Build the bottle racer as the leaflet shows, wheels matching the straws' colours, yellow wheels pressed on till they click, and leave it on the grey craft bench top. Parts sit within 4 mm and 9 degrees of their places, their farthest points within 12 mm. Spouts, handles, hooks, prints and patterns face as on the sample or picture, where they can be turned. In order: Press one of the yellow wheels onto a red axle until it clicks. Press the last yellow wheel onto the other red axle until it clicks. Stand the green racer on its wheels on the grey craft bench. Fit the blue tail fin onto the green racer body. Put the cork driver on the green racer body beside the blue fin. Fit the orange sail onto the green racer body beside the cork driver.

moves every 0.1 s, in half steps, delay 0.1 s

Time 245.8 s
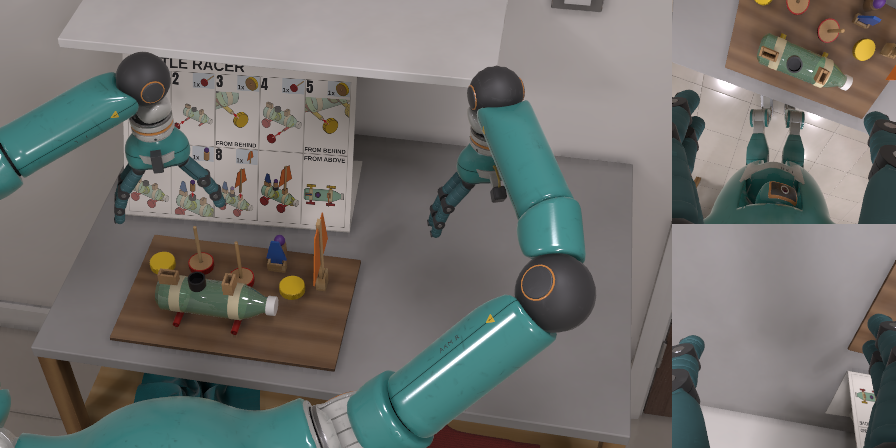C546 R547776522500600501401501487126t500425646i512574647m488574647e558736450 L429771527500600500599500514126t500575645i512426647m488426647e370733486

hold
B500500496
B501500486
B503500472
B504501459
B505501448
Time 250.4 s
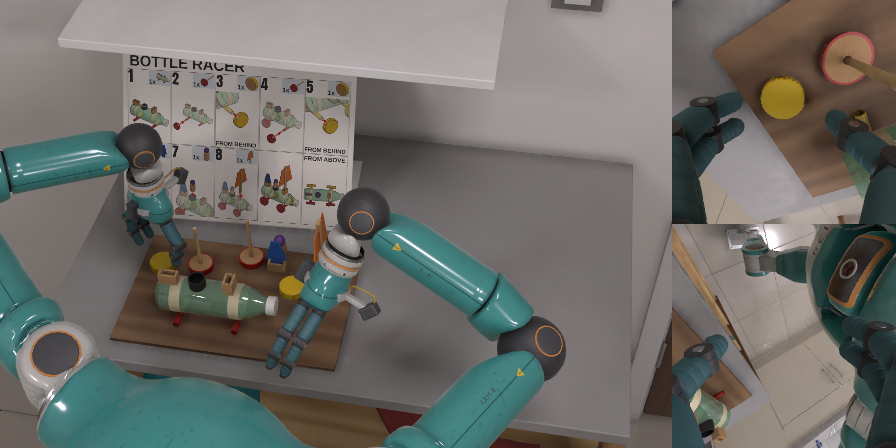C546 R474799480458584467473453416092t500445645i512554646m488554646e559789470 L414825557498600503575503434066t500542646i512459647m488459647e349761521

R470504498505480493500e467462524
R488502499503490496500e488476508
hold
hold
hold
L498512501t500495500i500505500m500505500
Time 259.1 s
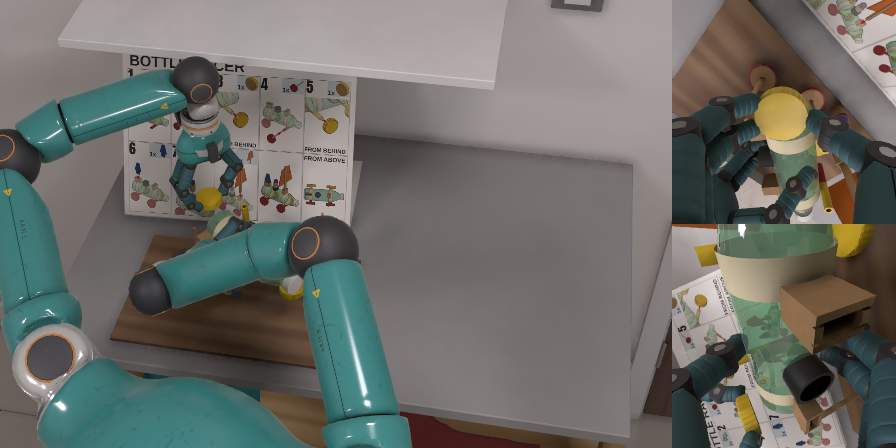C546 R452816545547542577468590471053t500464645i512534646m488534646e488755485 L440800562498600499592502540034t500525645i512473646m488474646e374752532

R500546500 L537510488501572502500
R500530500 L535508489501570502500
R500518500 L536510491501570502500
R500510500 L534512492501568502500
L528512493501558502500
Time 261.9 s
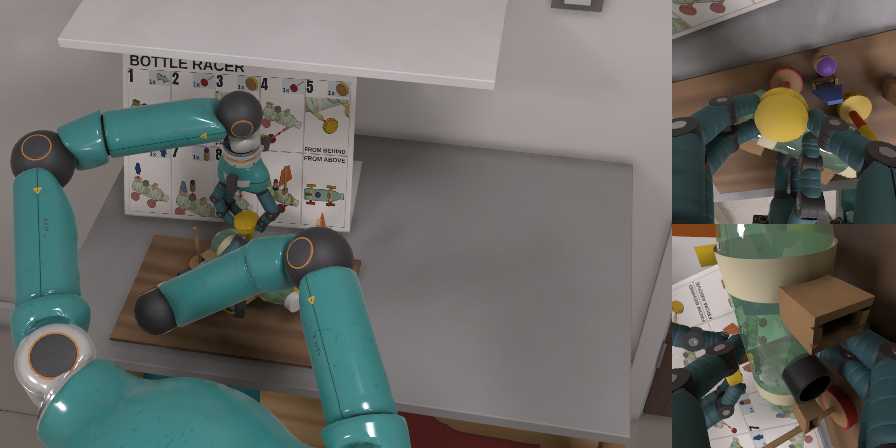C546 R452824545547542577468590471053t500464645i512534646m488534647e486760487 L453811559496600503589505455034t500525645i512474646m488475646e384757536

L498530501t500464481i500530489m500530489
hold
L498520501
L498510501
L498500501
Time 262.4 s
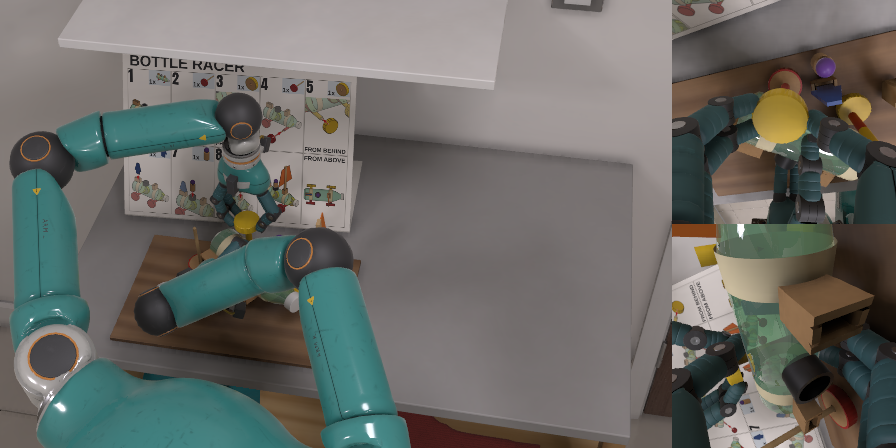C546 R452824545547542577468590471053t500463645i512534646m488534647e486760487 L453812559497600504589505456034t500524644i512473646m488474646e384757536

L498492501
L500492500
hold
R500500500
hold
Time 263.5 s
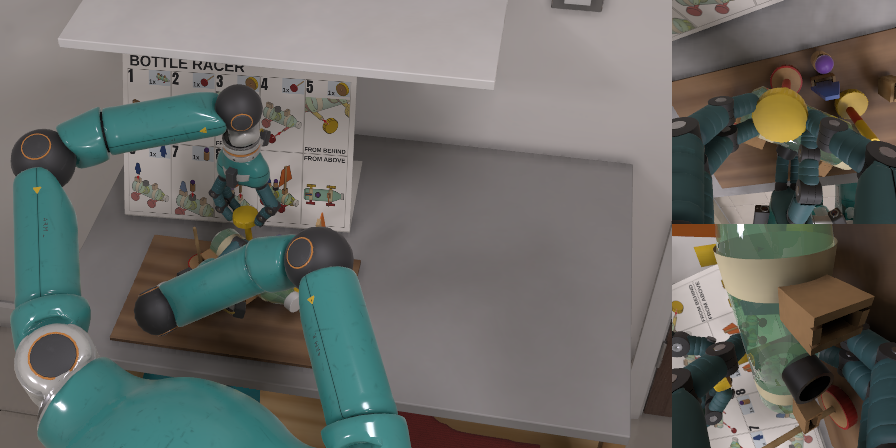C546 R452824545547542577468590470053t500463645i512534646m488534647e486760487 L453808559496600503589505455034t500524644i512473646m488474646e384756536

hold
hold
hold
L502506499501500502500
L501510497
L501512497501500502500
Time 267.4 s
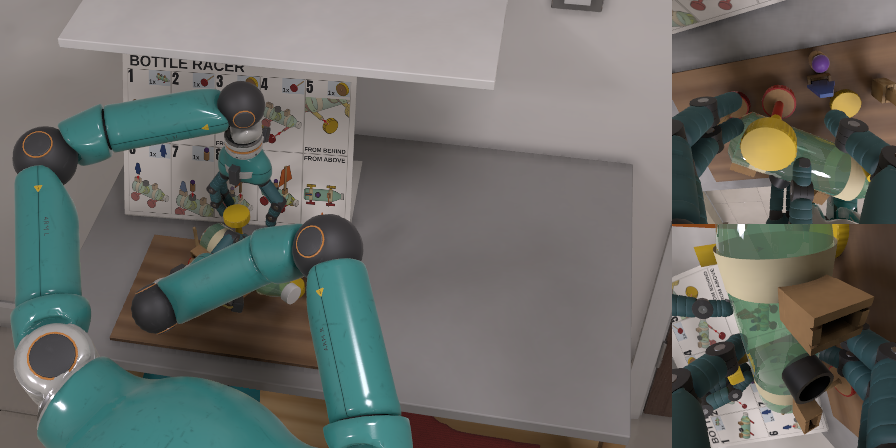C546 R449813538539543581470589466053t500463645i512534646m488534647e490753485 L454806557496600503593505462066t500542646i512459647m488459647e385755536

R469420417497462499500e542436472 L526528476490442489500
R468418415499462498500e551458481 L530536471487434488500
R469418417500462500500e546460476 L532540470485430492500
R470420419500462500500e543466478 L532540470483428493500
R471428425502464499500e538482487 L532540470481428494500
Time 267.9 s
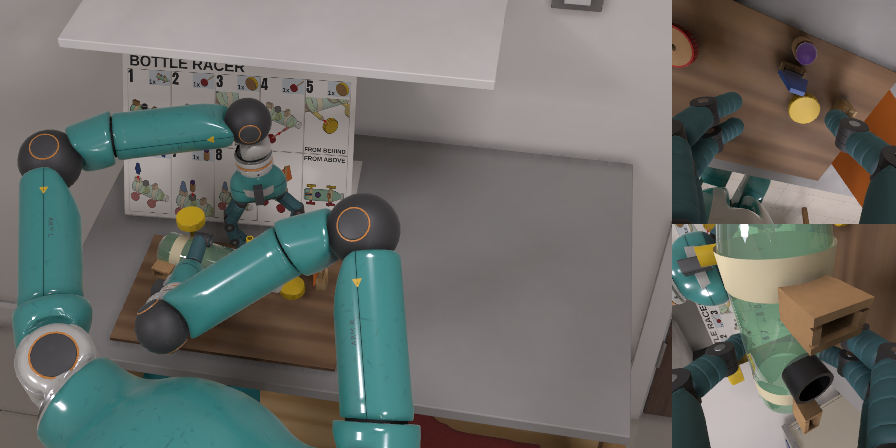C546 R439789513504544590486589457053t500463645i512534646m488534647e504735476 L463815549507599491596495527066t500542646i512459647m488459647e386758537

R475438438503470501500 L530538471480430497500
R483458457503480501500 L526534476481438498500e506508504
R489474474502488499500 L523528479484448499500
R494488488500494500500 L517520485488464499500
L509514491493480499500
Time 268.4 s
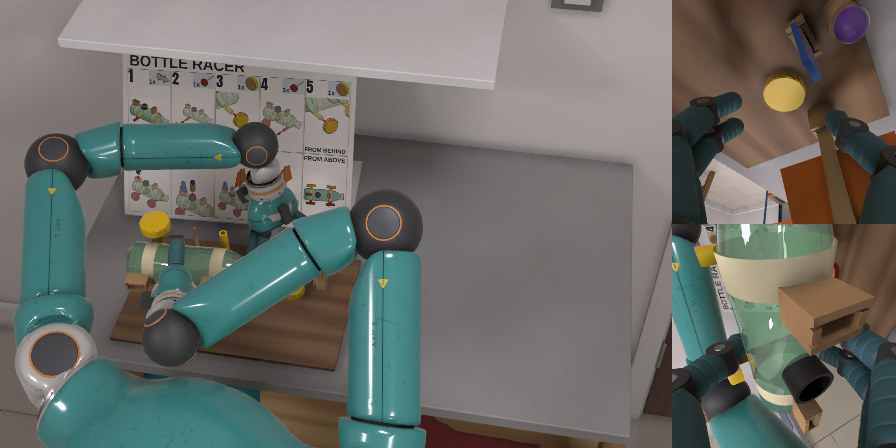C546 R434778502488543590494590457053t500463645i512534646m488534647e508731473 L470823543517597481570502572066t500542646i512459647m488459647e388760538

L503506496497490499500
hold
hold
L501512502t500496500i500504500m500504500
L501526502t500495500i500505500m500505500
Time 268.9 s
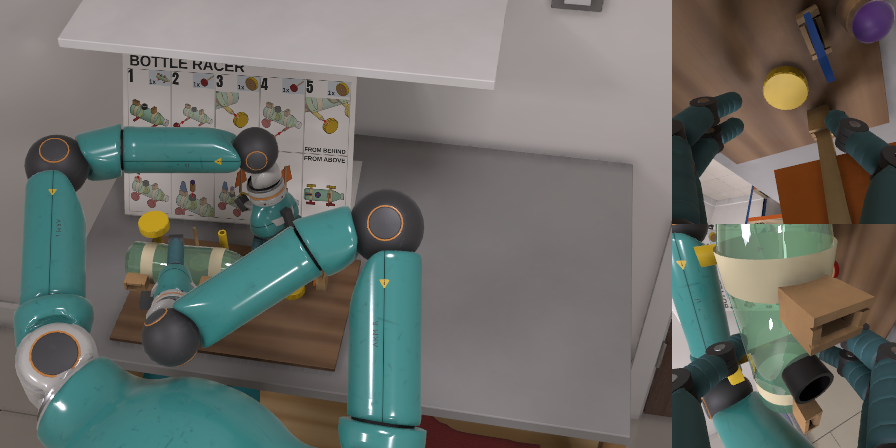C546 R434778503488543590494590456053t500463645i512534646m488534647e509731473 L470825542518597481566502575066t500542646i512459647m488459647e388761538

L501534502t500495500
L501532502t500495500i500505500m500505500
L501526502t500495500i500505500m500505500
L500518500t500495500i500505500m500505500
L500510500t500495500i500506500m500506500
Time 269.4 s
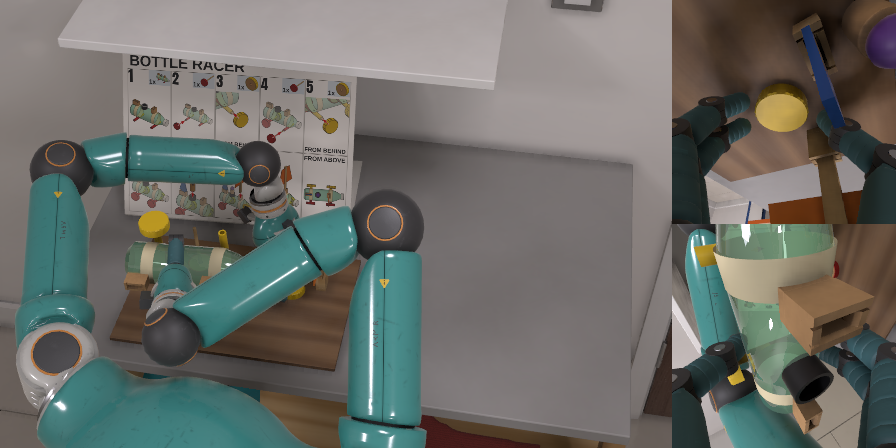C546 R434778503488543590494590456053t500463645i512534646m488534647e509731473 L471833543518597481566503575051t500534646i512466647m488467647e389765539

Lt500495500i500506500m500506500
Lt500494500m500506500
L502504499500500500500t500494500m500506500
Lt500494500i500506500m500506500
L501500502t500500499m500501500
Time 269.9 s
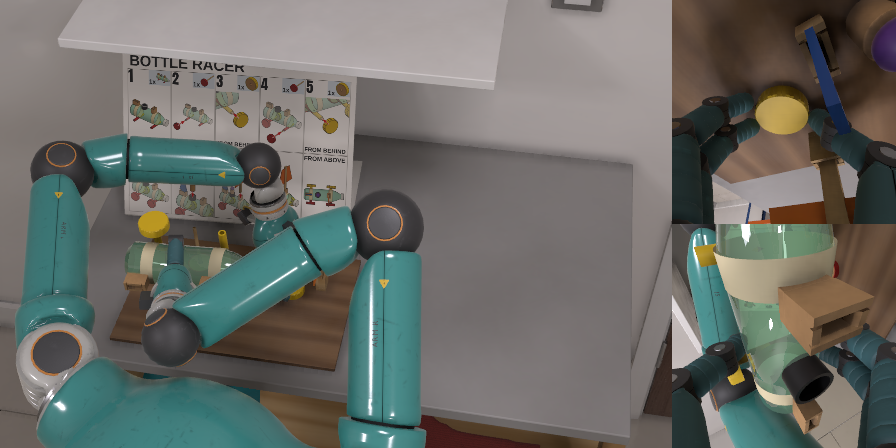C546 R434778503488543590494590456053t500463645i512534646m488534647e509731474 L471833542517597481566503575040t500528646i512469647m488473647e389765539

L501490502i500506499m500501499
L501472502500502500500i500506500
L499442503502506499500t500490498i500505499m500508498
L496418505504514500500t500474492i500515496m500519495e499462489
L489410510507534501500t500462483i500525490m500529489e503458487
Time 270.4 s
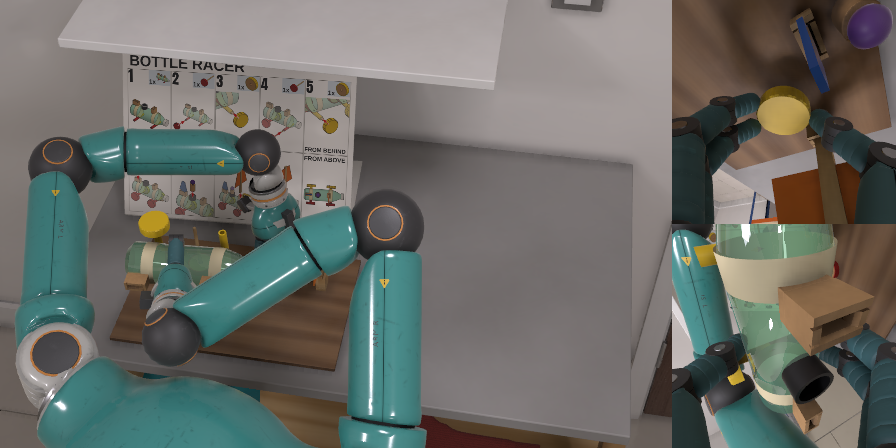C546 R434778503488543590494590456053t500463645i512534646m488534647e509731473 L470821543516597481570502571034t500526645i512472647m488477646e388760538

R499500503 L481420516510554502500t500463480i500531487m500527488
R497504513 L477448521513568503500i500533486m500530487
R494508528 L474474524511576503500t500465482
R489514553 L473490527509578504500i500534486m500531486
R485522577500498500500e509554536 L474492524507578505500
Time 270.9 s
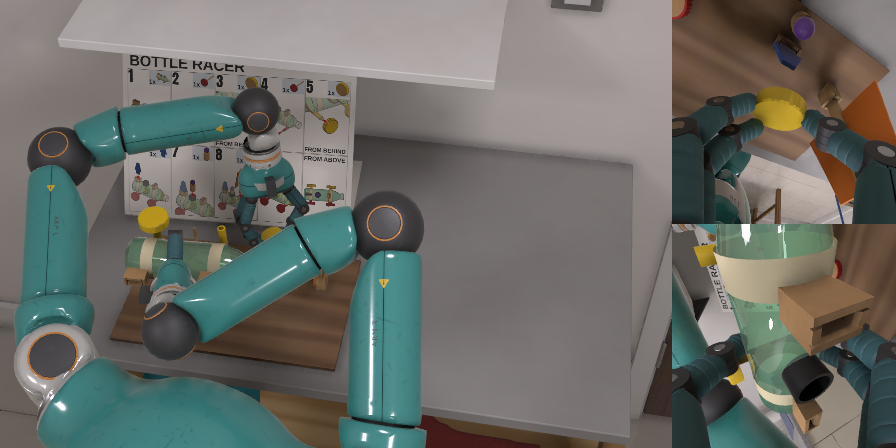C546 R433779507488543590494590456053t500463645i512534646m488534647e509732474 L464809548505599484597499523032t500522644i512471647m488476647e390756537

R481530595e507566541 L474492524505578506500
R474534603501498502500e494556532 L474492524503578505500
R464536601e479544524 L473494523501578506500
R455538597503498501500e464544523 L473494523499580507500
R445540586e452544520 L474492524496580509500
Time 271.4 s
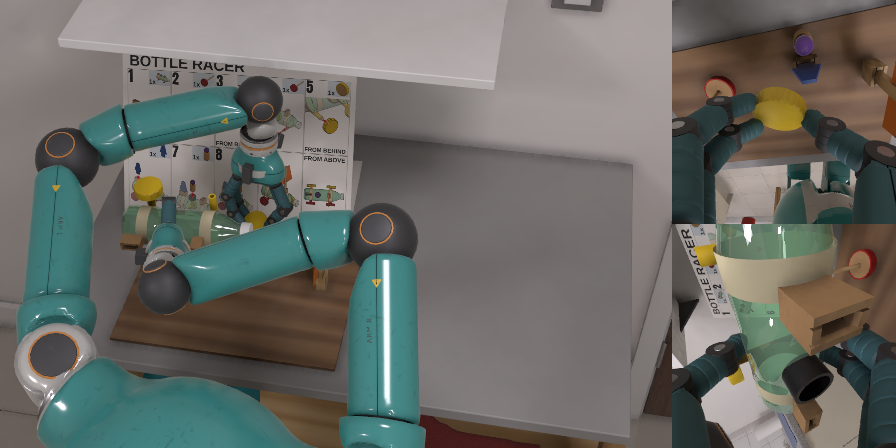C546 R426788534488543590494590456053t500463645i512534646m488534647e507746483 L457807555489599490587504452032t500522644i512471647m488476647e392757537

R443542569501498502500e443530511 L474492524494576510500e510488497
R454536546e454520506 L475494522492570511500e510478493
R470530524e469518505 L480492517491562509500e509474491
R487528509 L487496514492546506500e505482493
R495524503500498500500 L491496509496528505500t500467484i500535486m500532486
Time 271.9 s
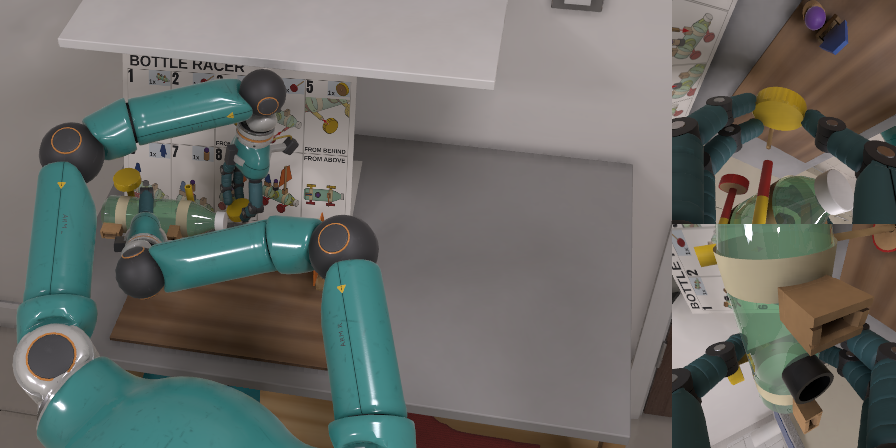C546 R415799548487542590494590457053t500463645i512534646m488534647e494755486 L450804561476597495537504407032t500522644i512471647m488476647e395753536

R500516500 L496500505499512503500
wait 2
L500500500500500500500
hold
R498502501
R498506501501500502500
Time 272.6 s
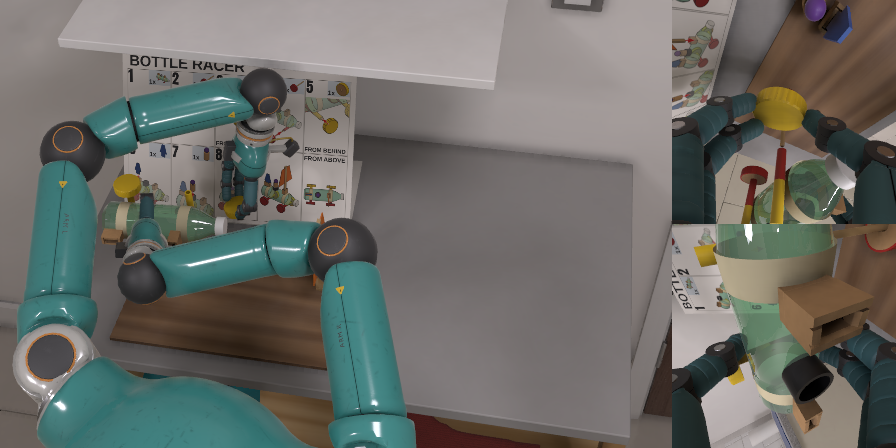C546 R415801548486542590494590457053t500463645i512534646m488534647e495757487 L449804562474596496532504405032t500523644i512471647m488476647e396753536

R499512498
R499516498 L499498498
R500524500 L491494496499496503500
R500532500 L481490494499492507500e496484493
R500546500 L464482487499484516500e495470487
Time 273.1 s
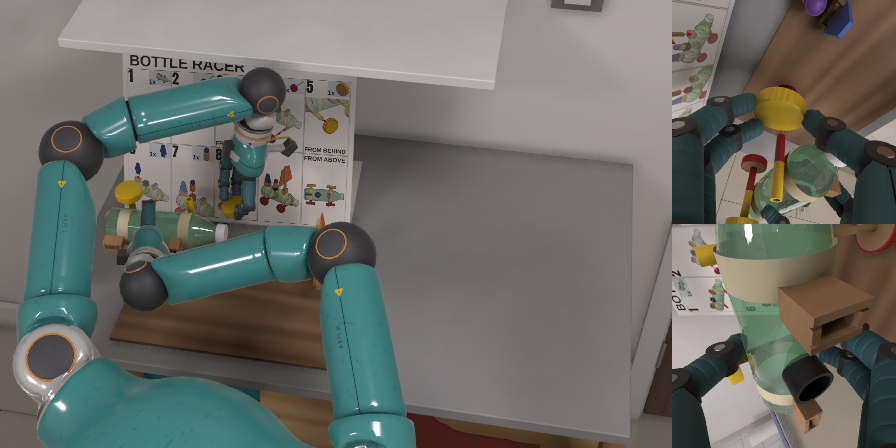C546 R415805548486542590494590457053t500463645i512534646m488534647e494759488 L447804561473596495534504406032t500523644i512471647m488476647e395752536

R500558500i500481496 L448474482500476522500e493458481
R499560498 L440476479502474526500e491454478
R499556498 L443488480502476526500e489470483
R502544499 L461510484500482518500e491494496
R500532500 L478530493500490509500e496508505
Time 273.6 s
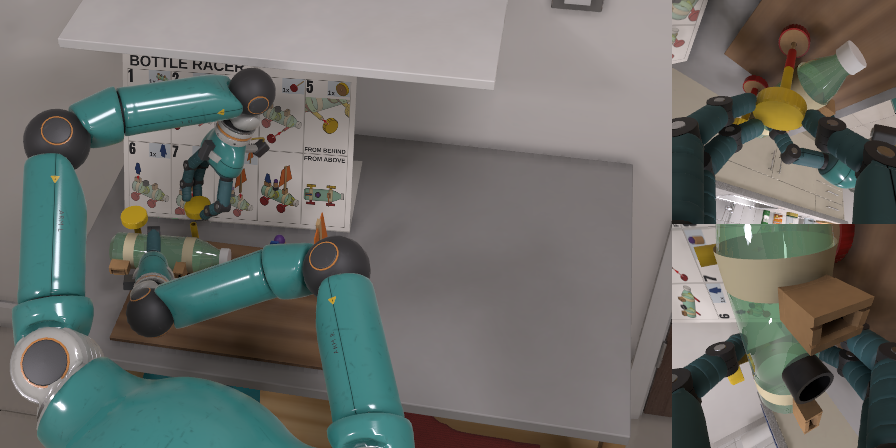C546 R415821548486541590494590457053t500463645i512534646m488534647e492769490 L433800555455588487551514415032t500523644i512471647m488476647e392743531

R500518500 L493538499
R500510500 L498532501
L500518500
Li500535485m500532484
hold
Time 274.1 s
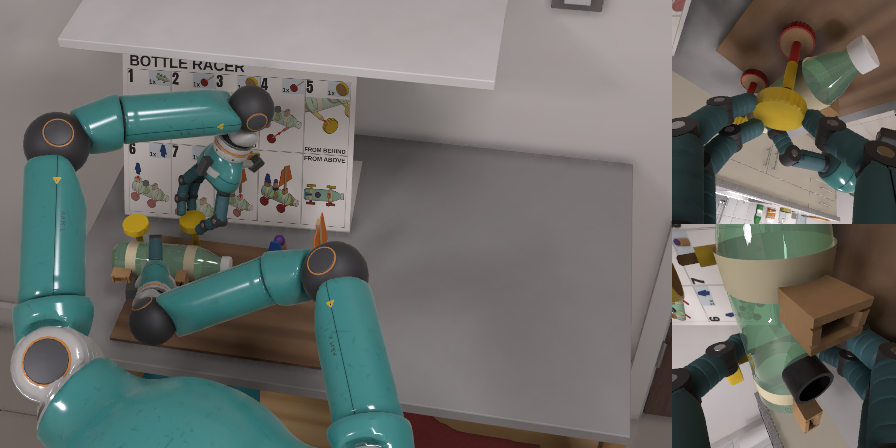C546 R415824548486541590494590457053t500463645i512534646m488534647e491771490 L432806555454588487552515416032t500523644i512472647m488476647e392746533

hold
L501502497498500501500
L501506497499500503500
L502510499
L502512499
L500512500
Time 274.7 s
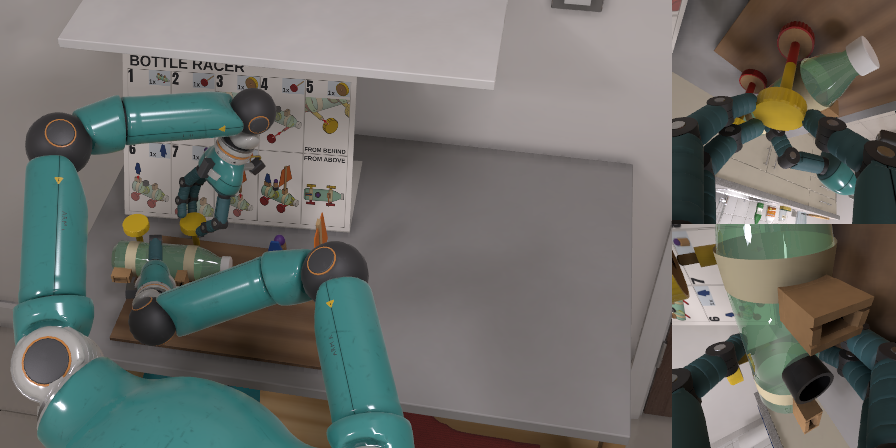C546 R415824548486541590494590457053t500463645i512534646m488534647e491771490 L432808555453587486552515416032t500523644i512472647m488476647e393746533

L500510500
L500506500
hold
L500502500t500467485
hold
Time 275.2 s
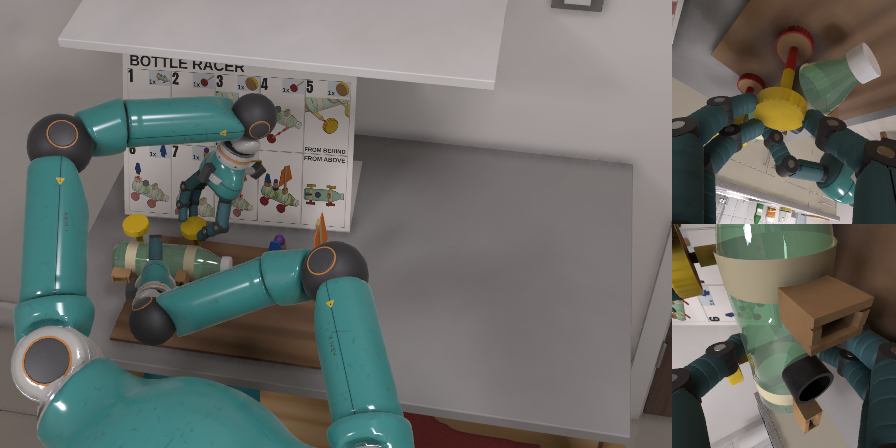C546 R415824548486541590494590457053t500463645i512534646m488534647e491771490 L432810555453587486552515416032t500523644i512472647m488476647e393747533

Lt500474490i500527491m500525490
Lt500491497i500509498m500509497
Lt500500499i500499500m500499500
Lt500501499i500498500m500497500
Lt500502499i500497500m500496500
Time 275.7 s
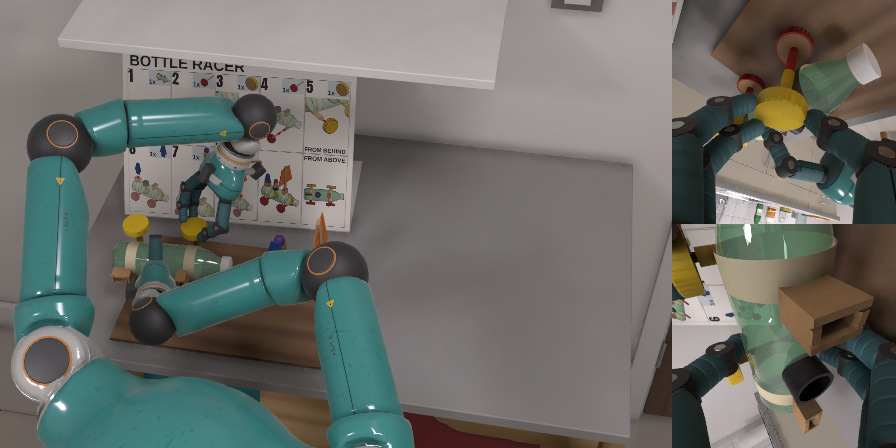C546 R415824548486541590494590457053t500463645i512534646m488534647e491771490 L432810555453587486552515416035t500525645i512470647m488476647e393747533

Lt500503500i500496500m500495500
Lt500511501i500491500m500489500
Li500493500m500491500
Li500498500
hold
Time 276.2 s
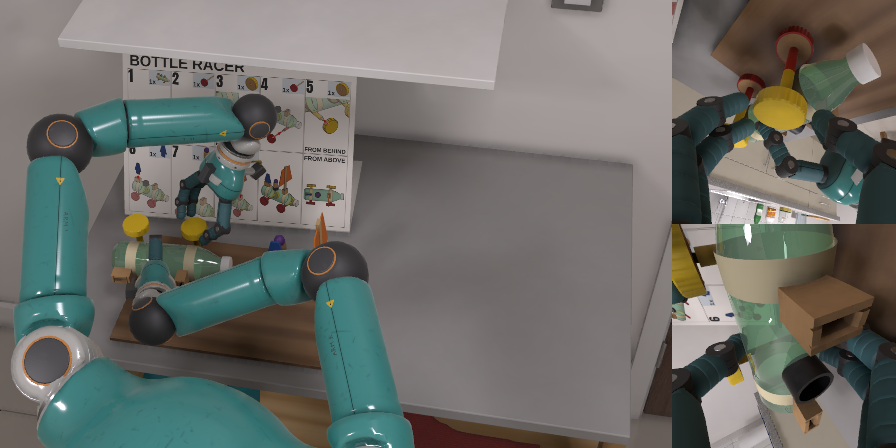C546 R415824548486541590494590457053t500463645i512534646m488534647e491771490 L432810555453587486552515416054t500535645i512462647m488466647e393747533

hold
hold
L500500500499500498500
L498500501503500492500
L497500499506498486500
L495498498510498475500
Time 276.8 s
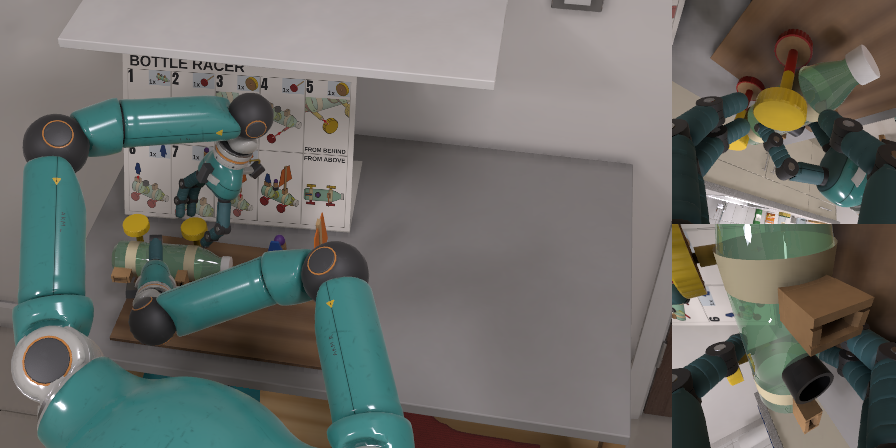C546 R415824548486541590494590457053t500463645i512534646m488534647e491771490 L432810555456589487553514416056t500537645i512464647m488464647e391747533

L493498499512498467500
L493500499514498466500
L496500500514498466500
L496500500510498468500
L494500501511498472500
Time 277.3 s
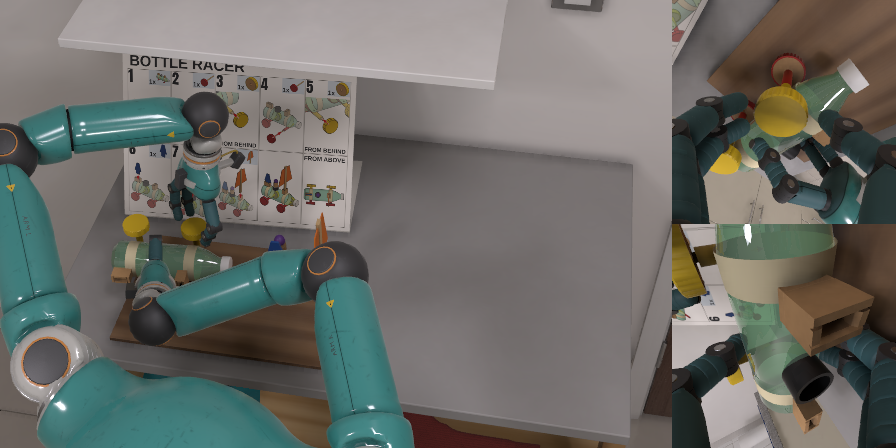C546 R415824548486541590494590457053t500463645i512534646m488534647e492771490 L431810555485599498558508419056t500537645i512464647m488464647e373747529

L496502500508498480500
L497500499504498487500
hold
hold
hold
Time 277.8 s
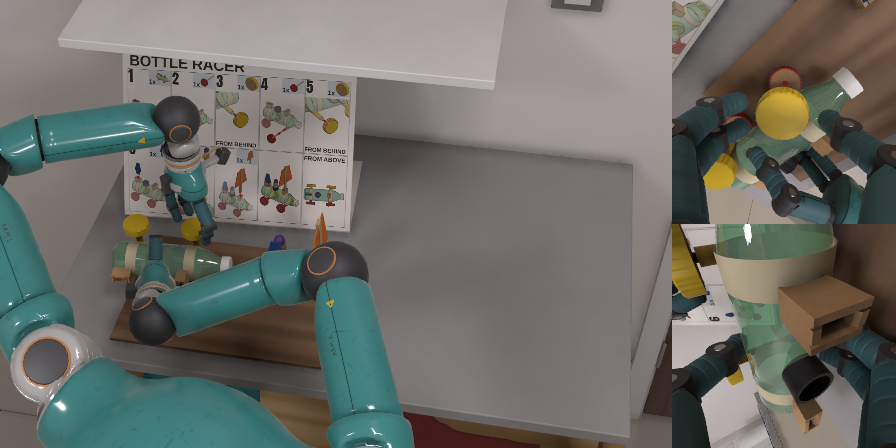C546 R415824548486541590494590457053t500463645i512534646m488534647e492771490 L431810555498600503560504420056t500537645i512464647m488464647e363750526

L500502500t500495501i500505500m500505500
L500504500e501494497
Lt500495500i500505500m500505500
Lt500494500i500506500m500505500
Lt500494500i500506500m500505500
Lt500495500i500506500m500505500
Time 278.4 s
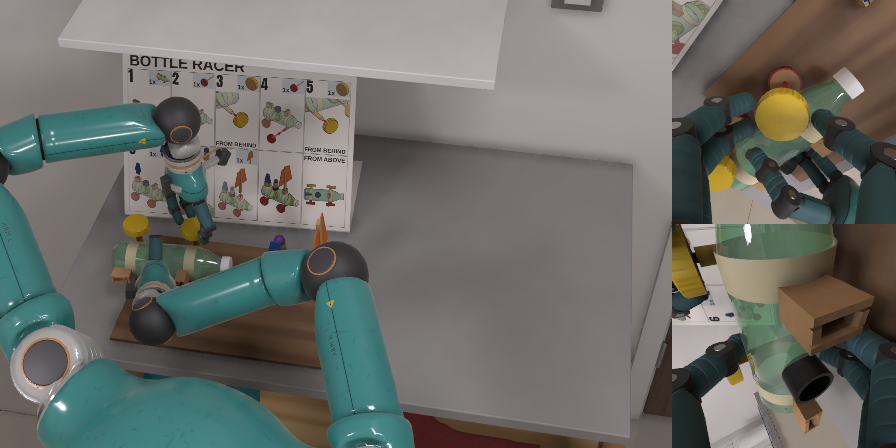C546 R415824548486541590494590457053t500463645i512534646m488534647e491771490 L431811555498600503560504420041t500529646i512471647m488471647e363749525

Lt500494500i500506500m500506500
L500502500t500492498i500506499m500506499
L500512500t500477492i500517495m500516495
L499522498t500465482i500527489m500527489
L497530499t500462480i500530487m500530488
L498536501i500531488
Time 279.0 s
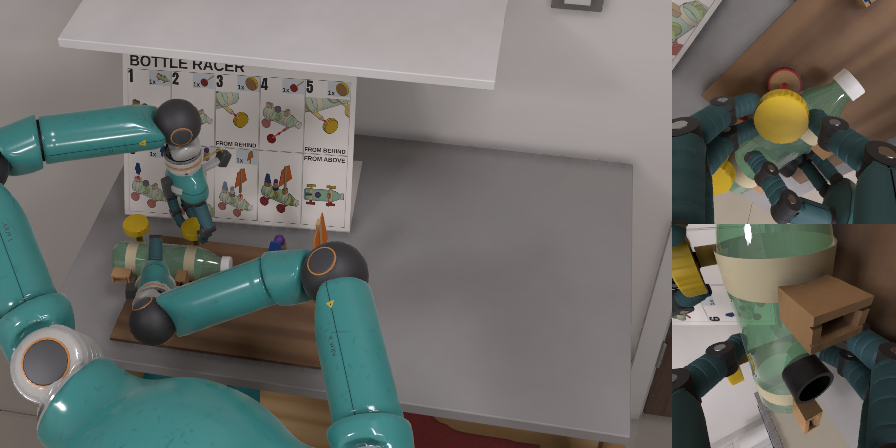C546 R415824548486541590494590457053t500463645i512534646m488534647e492771490 L431812555499600504560504420034t500525645i512474647m488473646e363749526

L496536502i500531488
L496530502
L496518502
L496504502
L496496502
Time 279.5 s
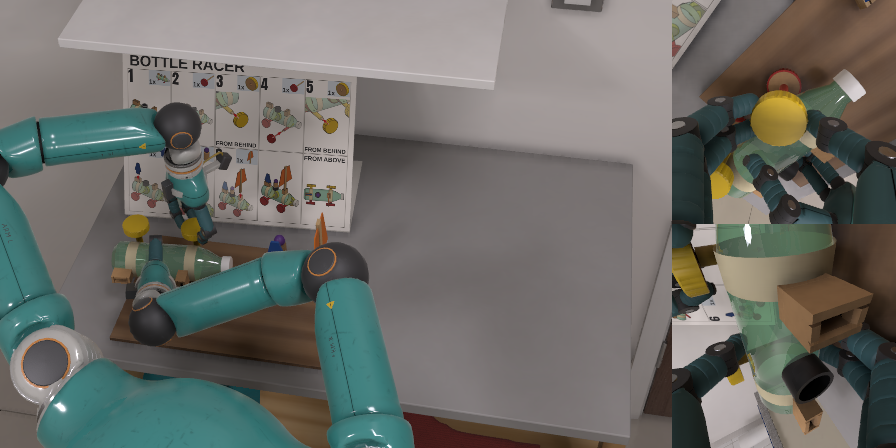C546 R415824548486541590494590457053t500463645i512534646m488534647e492771490 L431813555499600504560504420034t500523644i512473646m488472646e363750526

L498488501
L500488500
L500492500
hold
hold
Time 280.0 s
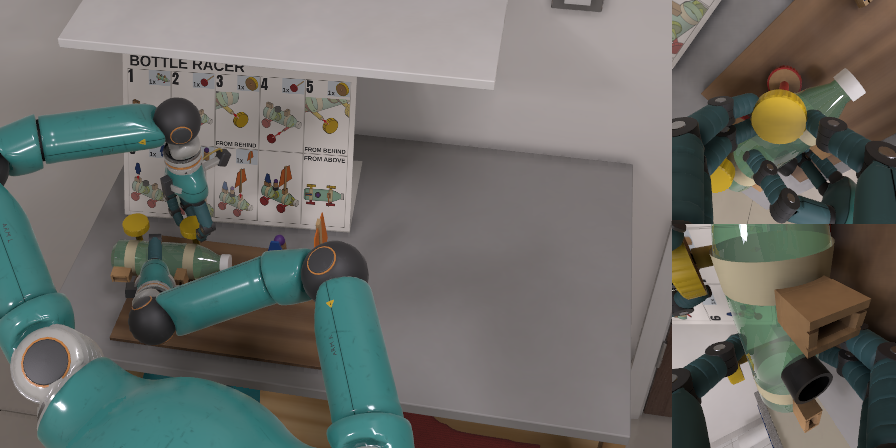C546 R415823548486541590495591458053t500463645i512533646m488533647e491771490 L430811555498600503560503420034t500523644i512473646m488472646e363750526

Ri500483496
hold
L500496500
L499494503
hold
L500496500
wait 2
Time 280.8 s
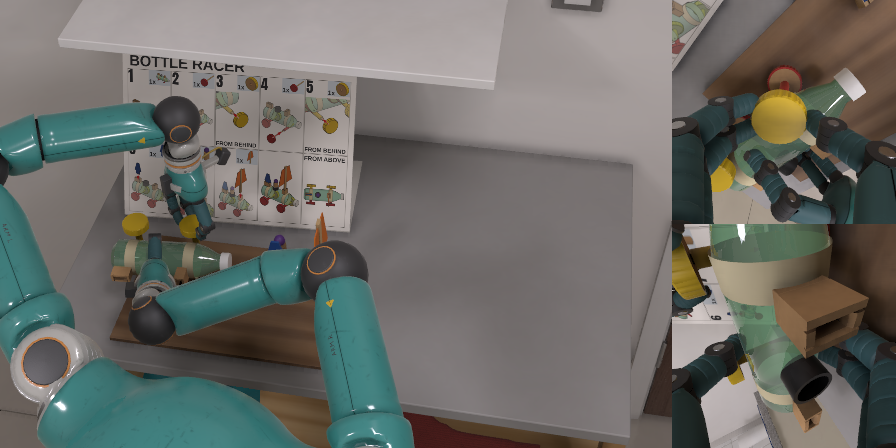C546 R415823548486541590495591458053t500463645i512533646m488533647e491771490 L430811555498600503560503420034t500523644i512473646m488472646e363750525

L500498500t500473488i500524492m500525492
L500500500t500490497i500509498m500509498
Lt500501500i500499500m500499500
Lt500502500i500498500m500498500
Lt500502500i500497500m500497500
R500502500 L500496500t500503500i500496500m500496500
R502490499 L500484500t500508501i500493500m500494500
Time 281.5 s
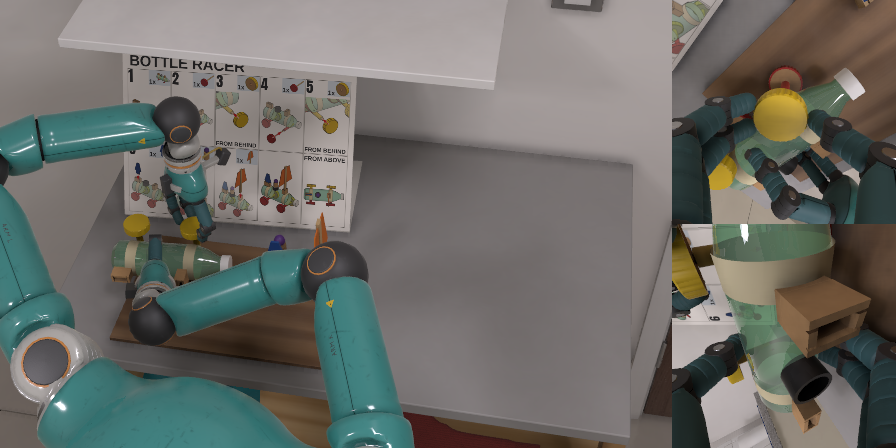C546 R415824548486541590494590457053t500463645i512533646m488533647e491771490 L430811555498600503560504420041t500527644i512470647m488469647e363750525

R504478495496500502500 L500470500500502500500t500509501i500495500m500496500
R520472481490500507500e531470500 L509452500499506498500t500506501i500497500e506482495
R537472463483498511500 L521444498500516496500t500503500e516476496
R556470442472498516500 L550456497503534492500
R570474426463498521500 L574476496503552489500
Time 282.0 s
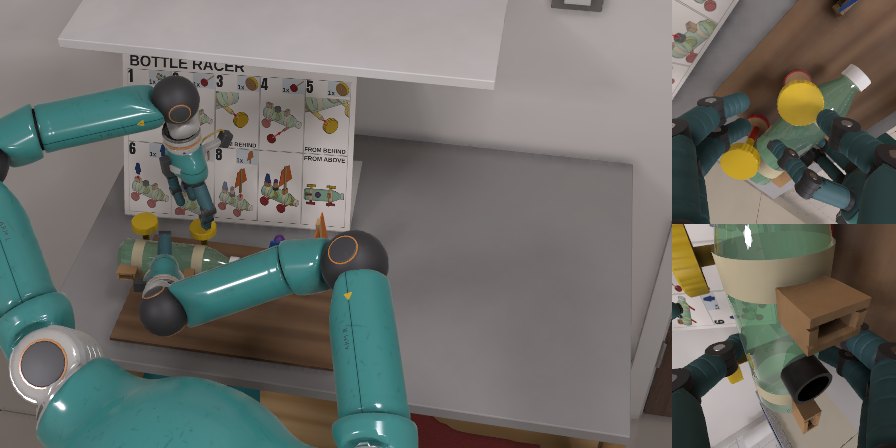C546 R422817540481552584487583446053t500463645i512533646m488533647e504764489 L436799555503600504548502412054t500536645i512465647m488465647e366745525

R580476419460498523500e621480481 L589498495504564487500
R583478417457498522500e621480470 L596512494506570486500
R583478417455500521500e620482459 L587516494509564487500
R587478420454502519500e618488449 L571514493510552488500
R594478430453504517500e617496438 L547508496506534490500
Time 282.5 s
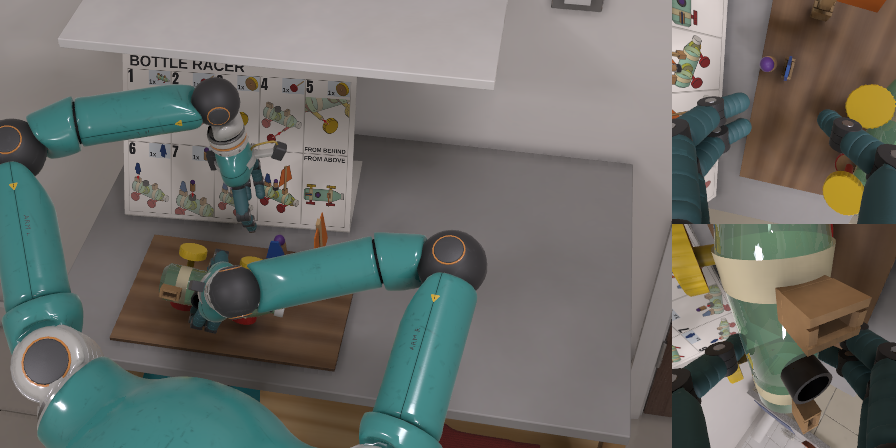C546 R445812517468575558473552419053t500463645i512533646m488533647e537759480 L459801553516599505492506401054t500536645i512465647m488465647e378746530

R602478444450504516500e619504426 L529504499504520494500
R612478463449504515500 L512504501
R616478481450504512500 L504502500500502500500
R617480496451506509500
R619480509453506508500 L497500499500500500500
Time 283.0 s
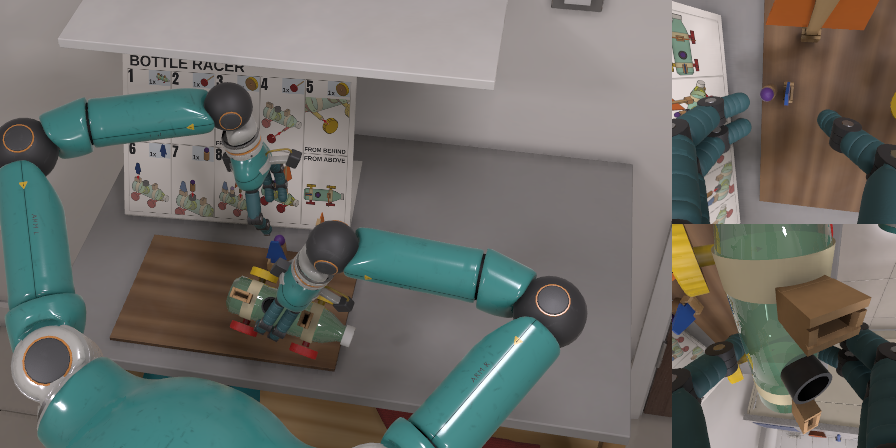C546 R475806507459589522465507406053t500463645i512533646m488533647e564763460 L463801553519598505483508402054t500536645i512465647m488465647e381747531

R621482517454506506500
R620484520454506503500 L500500500
R620486520455506500500
R616492517457504499500
R599512514463504498500
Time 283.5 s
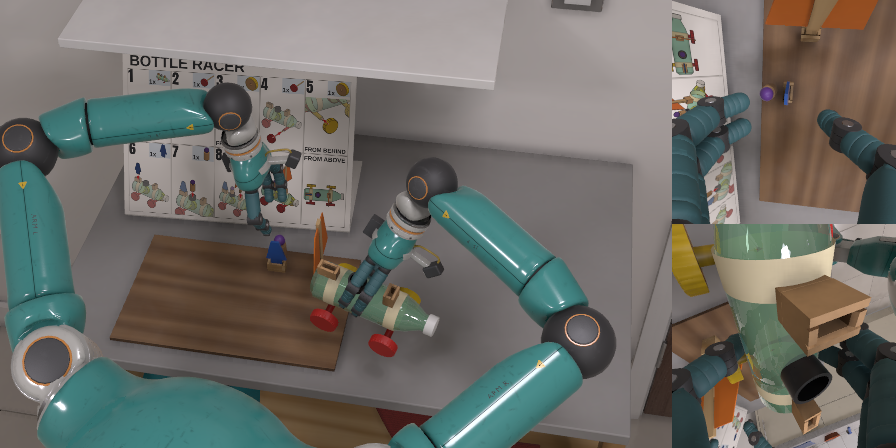C546 R507802510456589486461467414053t500463645i512533646m488533647e569767455 L463801553519598505483508402054t500536645i512465647m488465647e380747531

R575534511471504497500
R544560507483502497500
R515576503e503528505
R503572501499500498500e504524500
R500554500
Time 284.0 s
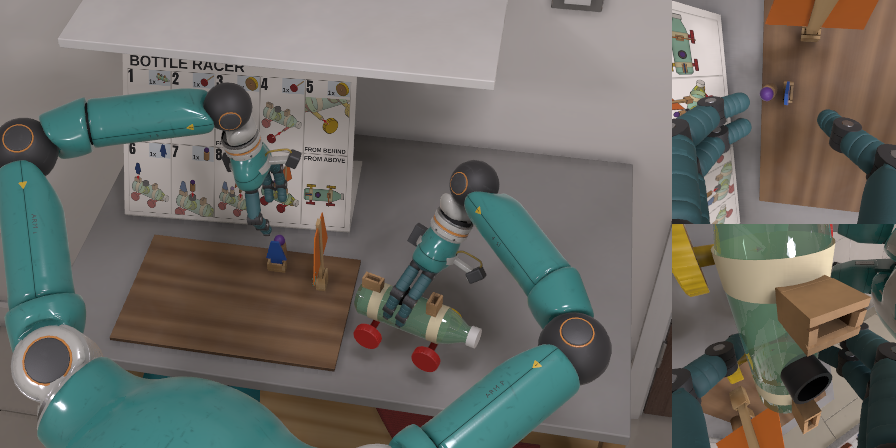C546 R518817511457586474459456420053t500463645i512533646m488533647e569774457 L463801553519598505483508402054t500536645i512465647m488465647e380747531

R500538500
R500524500
R500512500
R500504500
hold
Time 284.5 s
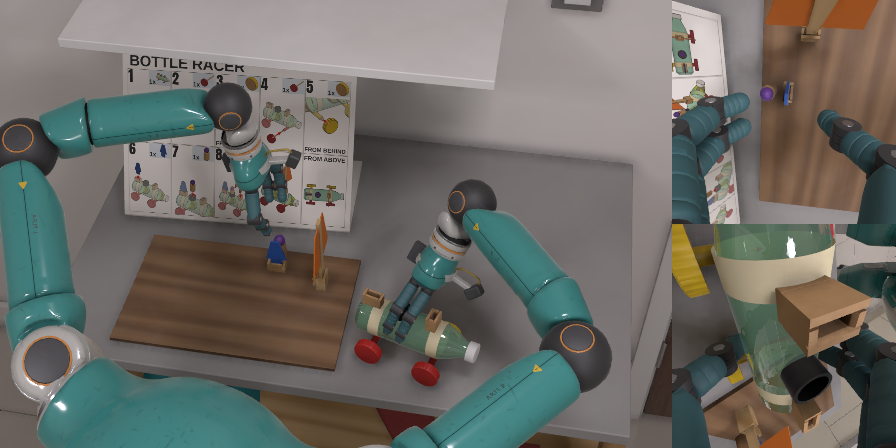C546 R518824511457587475459456420053t500463645i512533646m488533647e570776457 L463801553519598505483508402054t500536645i512465647m488465647e380747531

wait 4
L500502500
hold
hold
hold
L500512500t500495500i500505500m500505500
